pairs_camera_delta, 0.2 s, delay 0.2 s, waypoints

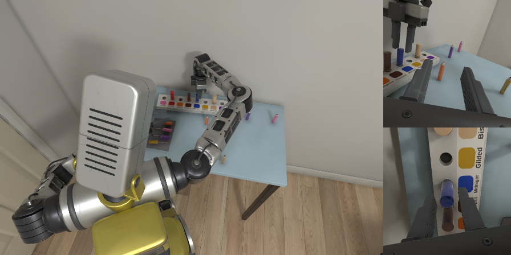R 37 -172 1202, -4 54 84, 9 84 -53, 30. L -116 -52 1046, 94 -26 21, 33 79 -51, 40. Base. Camera 999, 3 -55 -84

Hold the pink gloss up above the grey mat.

R: position x=+37 y=-7 z=-27 rotation rx=+1.0 ry=+4.7 rz=+8.3 | L: position x=+1 y=+0 z=+0 rotation rx=+0.4 ry=-0.1 rz=+0.3 | base forward=+0 left=+0 turn_left=+0.0
